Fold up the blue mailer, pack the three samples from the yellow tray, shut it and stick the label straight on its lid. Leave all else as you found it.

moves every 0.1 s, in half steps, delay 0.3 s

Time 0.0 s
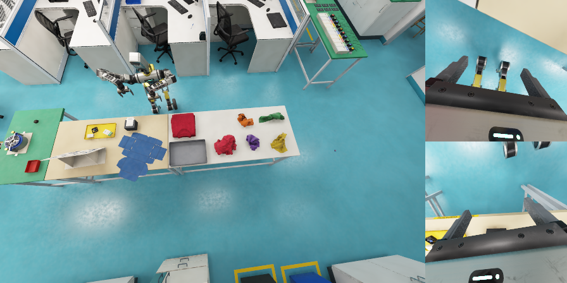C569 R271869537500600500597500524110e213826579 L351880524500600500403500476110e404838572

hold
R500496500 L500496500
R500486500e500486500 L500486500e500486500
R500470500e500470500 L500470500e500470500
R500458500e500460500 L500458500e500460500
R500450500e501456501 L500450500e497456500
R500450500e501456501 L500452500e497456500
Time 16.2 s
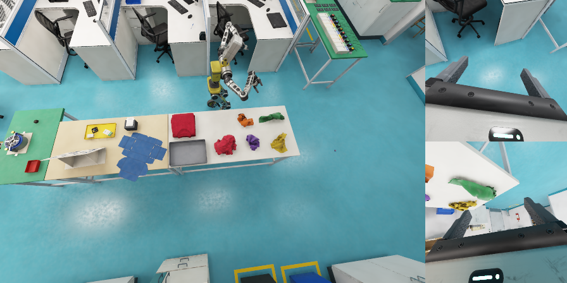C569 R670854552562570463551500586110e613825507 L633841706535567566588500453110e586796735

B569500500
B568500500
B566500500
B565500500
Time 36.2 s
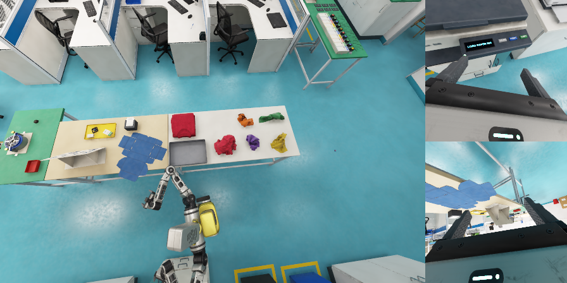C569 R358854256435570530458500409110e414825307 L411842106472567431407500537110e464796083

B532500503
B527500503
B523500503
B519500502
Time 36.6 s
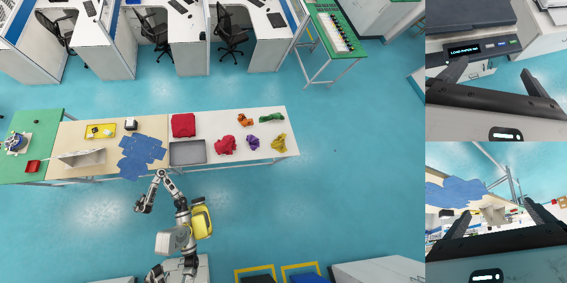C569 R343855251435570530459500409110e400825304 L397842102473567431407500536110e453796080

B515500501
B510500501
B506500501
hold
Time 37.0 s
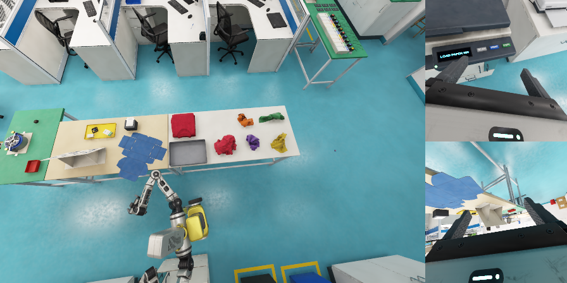C569 R333854247434570529460500409110e389825301 L389842099473567431407500536110e444796078

hold
hold
B501500499
B504500495
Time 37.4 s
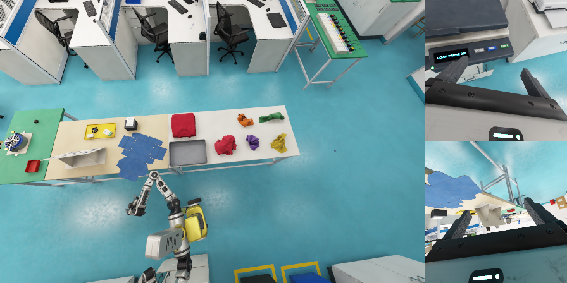C569 R331854247434570529460500408110e386825300 L387842098473567430407500535110e441796077

B508500489
B512500482
B516500474
B521499468
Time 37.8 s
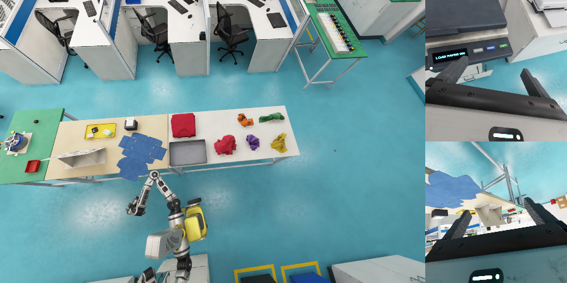C569 R331854248435569530458500409110e386825301 L384842099472567431407500537110e437796077

R500500503 L499500501 B525499462
B529499456
L499500501 B532499450
B536498445
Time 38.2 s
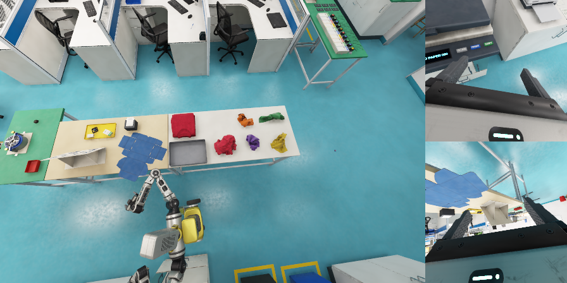C569 R328854258438570536450500413110e388825305 L367842105466567434411500546110e418796077

B539498440
B542497436
B544497432
L499500501 B547497428
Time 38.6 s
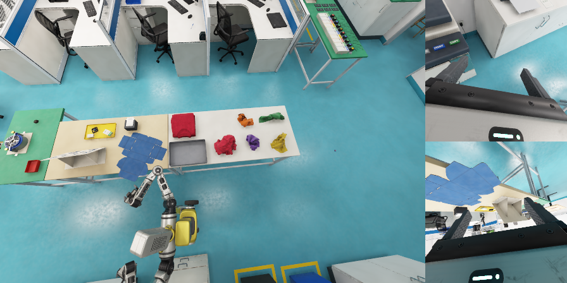C569 R326854273444569545438500421110e392826310 L342842116457567439418500558110e394796080

R501502501 B549497424
B550496422
B552496420
B553496419
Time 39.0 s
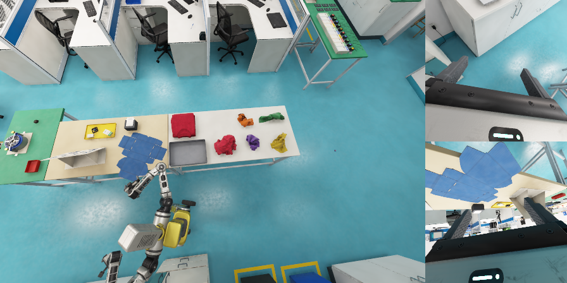C569 R327854296454569556423500437110e399826317 L309842138445567450433500574110e353796092

B553496418
B553496417
B554496417
B553496418
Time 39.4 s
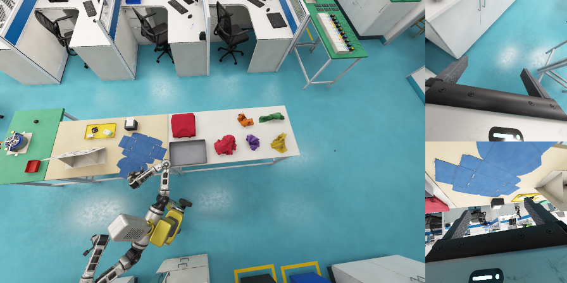C569 R334854321470570565409500458110e409826324 L277842173434567465453500588110e309796117

B552496420
B551496422
B549496424
B547497426
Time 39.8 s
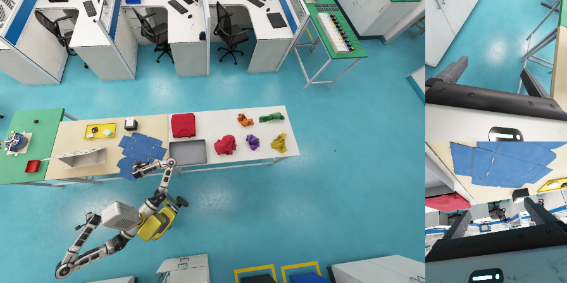C569 R349854347489570571401500485110e424826329 L253842221427567485480500598110e264796164

B545497430
B543498434
B540498439
B537498444
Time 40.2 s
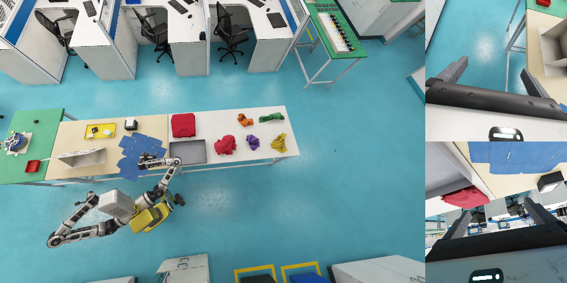C569 R367854363506570572400500508110e435826329 L245842263426567502503500600110e242796205

R500498500 B533498449
B530499454
B526499460
R499500499 B522499466
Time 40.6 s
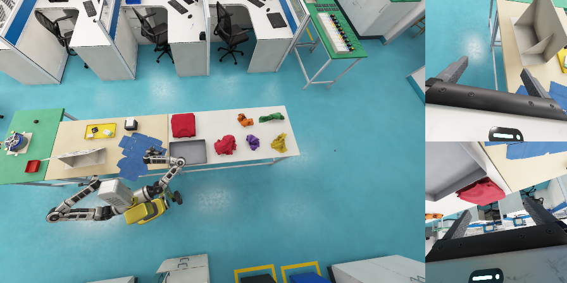C569 R381854373517570570403500523110e442826328 L244842293427567514518500598110e233796232

L500500497 B518499472
B513500479
R497500500 B509500486
B505500493
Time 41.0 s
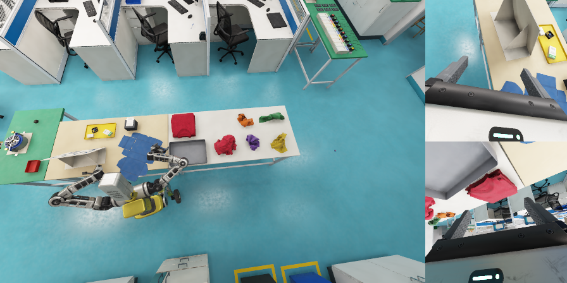C569 R392854378525570567406500535110e447826327 L247842315429567522530500595110e229796257

B501500496
B500500494
B500500492
L500500500
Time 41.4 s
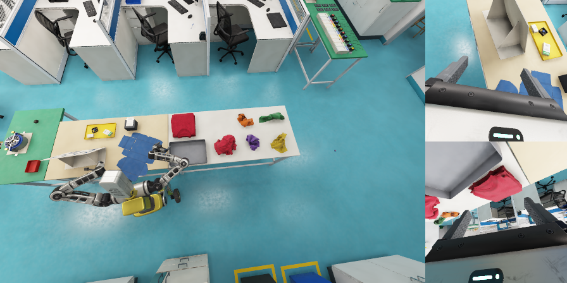C569 R395855380528570566408500538110e449825326 L248842321430567525534500594110e228796267

hold
hold
hold
R494506497499500501460 L503504506499502499474
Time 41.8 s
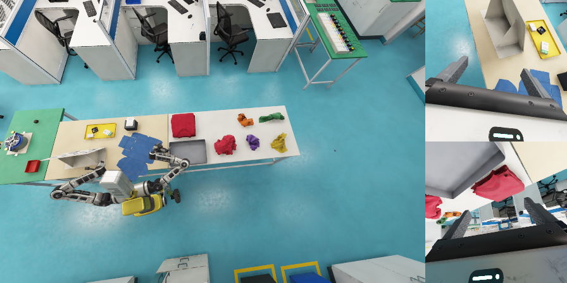C569 R397855379529570566408500540110e451825324 L249842322430567526535500594110e228796269

R466532480487498507460 L519526531492514494500
R435562465473496512460 L537550558482528490500
R423576458467496515470 L546562570478534486500
R421574457469496517500 L546564570479536484500
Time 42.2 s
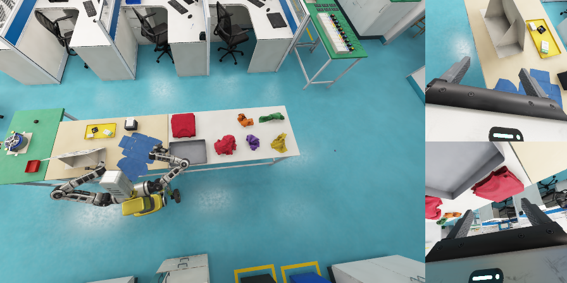C569 R396856378528571565408500540084e450825325 L250843324432568527537500593087e228797269

R421572454469496517500 L547562569480536486500
R421574454469496517500e456504540 L549562570478536486500e516518557
R421574454469494517500e456506538 L549562570478534486500
R421572454469494517500 L547562569479534484500
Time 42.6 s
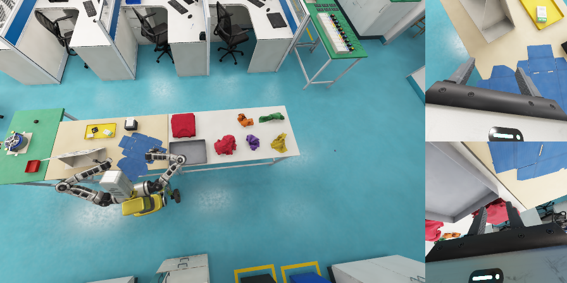C569 R379872368517587547407498537040e442824334 L260856338446579531560510580084e230799281

R421570454469496517500 L546560567479536484500
R420570455469496517500 L546560567480536486500
R421570454469494517500 L547560569480536486500
R427564457470494515500 L547560566478536486500
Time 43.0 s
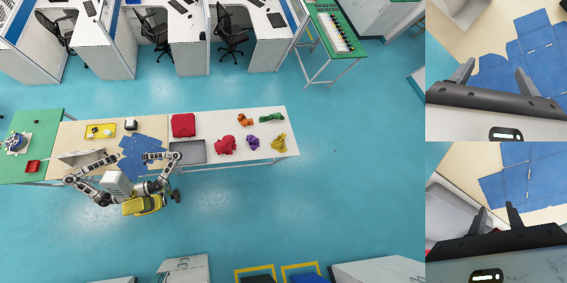C569 R359890357503597523406495535040e429828345 L272871356466590527581514556084e235807297

R455538474481498510500 L547560566478534486500
R486512491 L547560566479534484500
R500500500 L546558564480534486500
L544558563480534486500
